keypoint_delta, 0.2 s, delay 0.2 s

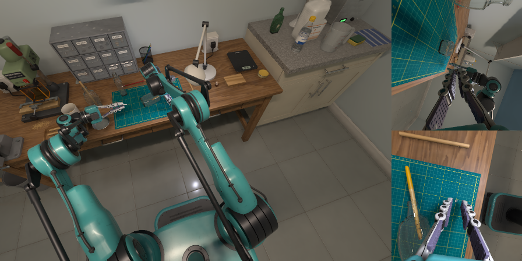R -146 811 686, 28 96 9, 29 0 -96, 22. L -409 751 606, 81 18 56, -17 -84 51, 7. Camera 865, 0 86 51, 100 0 0

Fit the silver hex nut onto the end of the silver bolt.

R502506501503499493499499507 L501500500500505497498495504
